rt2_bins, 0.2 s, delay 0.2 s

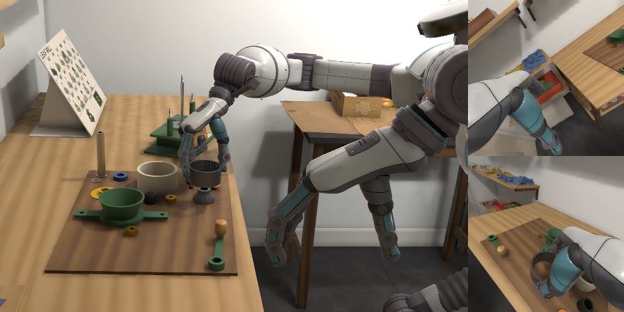R 709 -68 110, -14 31 -94, 91 42 0, 47, tips 21 14 153, 21 106 155, 9 56 78. L 546 602 289, 0 0 -100, -100 0 0, 119, tips 21 13 152, 30 -130 154, 6 -130 154. Base. Camera 714 1248 665, -5 -93 -37, -100 4 5

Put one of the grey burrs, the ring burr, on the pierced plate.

0 134 94 143 126 128 127 187 128 128 128 128 128 128 128 128 128 128 128 128 128 128 128 0 128 128 128 128 128 128 128 128 128 128 128 128
